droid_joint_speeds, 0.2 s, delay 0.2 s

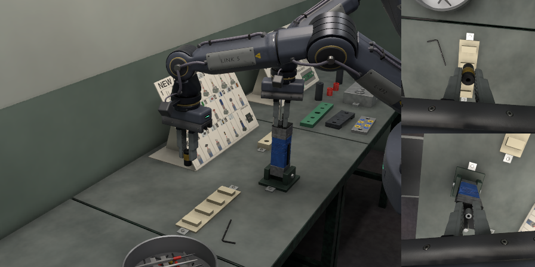R joints -42 51 -8 80 -11 61 -56, 459 79 200, 0 0 -100, 99 16 0, 14. L joints 16 49 10 51 -28 79 -105, 611 370 210, 0 0 -100, 98 -19 0, 18. Torso joints 542. Base. Camera 179 1306 721, 36 -84 -41, -92 -39 -2

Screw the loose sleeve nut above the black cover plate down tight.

[0.01, 0.02, 0.03, -0.04, -0.02, 0.04, -0.16, 1.00, 0.00, 0.00, 0.00, 0.00, 0.00, 0.00, 0.00, 0.89, 0.000, 0.000, 0.000, 0.00]
